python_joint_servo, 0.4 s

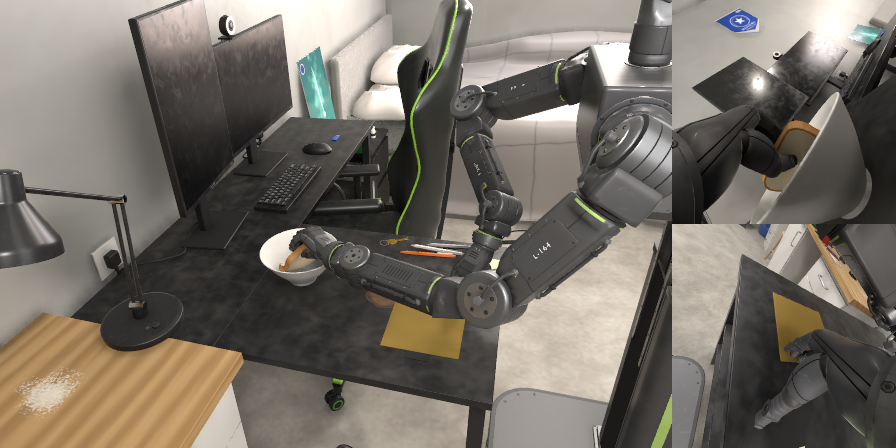R joints 69 21 -125 121 15 -54 77, 288 27 18, -7 -4 -100, 57 82 -8, 81, tips 13 -10 103, 18 89 104, 3 90 105, -11 90 102, -24 88 86. L joints 31 11 -35 62 132 -5 -122, 685 42 95, 73 -23 -65, -48 51 -72, 8, tips 12 -28 104, 18 -49 105, 3 -49 105, -11 -44 102, -23 -46 92. Torso joints 739. Camera 248 959 772, 30 -80 -52, -95 -31 -7
right.servo_j([1.212, 0.370, -2.175, 2.107, 0.260, -0.935, 1.346])
right.gripper.move(0.081)
right.move_thumb(0.013, -0.010, 0.103)
right.move_index(0.018, 0.089, 0.104)
right.move_middle(0.003, 0.090, 0.105)
right.move_ring(-0.011, 0.090, 0.102)
right.move_little(-0.024, 0.088, 0.086)
left.servo_j([0.547, 0.184, -0.617, 1.074, 2.304, -0.086, -2.133])
left.gripper.move(0.008)
left.move_thumb(0.012, -0.028, 0.104)
left.move_index(0.018, -0.049, 0.105)
left.move_middle(0.003, -0.049, 0.105)
left.move_ring(-0.011, -0.044, 0.102)
left.move_little(-0.023, -0.046, 0.092)
torso.move(0.739)

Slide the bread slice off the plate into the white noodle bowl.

right.servo_j([1.216, 0.357, -2.182, 2.088, 0.297, -0.923, 1.336])
right.move_middle(0.003, 0.088, 0.106)
left.servo_j([0.575, 0.255, -0.737, 1.133, 2.343, 0.005, -2.055])
left.gripper.move(0.038)
left.move_thumb(0.012, -0.013, 0.104)
left.move_index(0.018, -0.065, 0.105)
left.move_middle(0.003, -0.065, 0.106)
left.move_ring(-0.011, -0.064, 0.102)
left.move_little(-0.023, -0.065, 0.092)
